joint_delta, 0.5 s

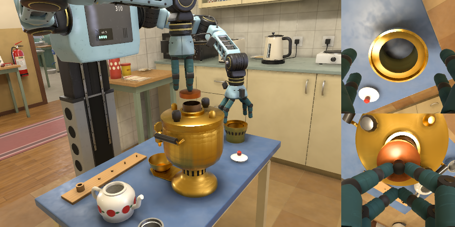R joints 102 25 -102 92 -79 83 -65, 478 -63 313, -1 0 -100, 65 -76 -1, 10, tips 19 -12 130, 19 14 131, -19 5 128, -19 -6 128. L joints 67 59 -94 94 -105 67 99, 457 306 103, 0 1 -100, 50 87 0, 104, tips 19 60 131, 19 -60 131, -19 -60 131, -19 60 131. Torso joints 731. Base. Camera 910 -619 476, -62 72 -33, 77 64 -6

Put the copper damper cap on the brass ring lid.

R489500493491486489492490t500512494i500480491m500488494r500512494 L500500500500500500500501t500500500i500500499m500500499r500501499 B500500500
